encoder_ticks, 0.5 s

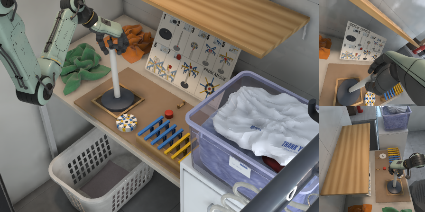R joints -46 6 114 -32 -98 50, 476 269 278, -1 0 -100, 97 -26 -1, 29, tips 20 32 149, 31 80 150, 8 79 149, -13 49 79. Torso joints 841. Camera 22 -1264 1437, 28 68 -68, 91 -41 -3
1529,2112,3344,1689,930,2616,29,20,32,149,31,80,150,8,79,149,-13,49,79,841

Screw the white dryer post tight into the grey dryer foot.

1664,2054,3413,1992,1091,2134,28,20,32,149,32,81,150,8,79,149,-13,48,79,841
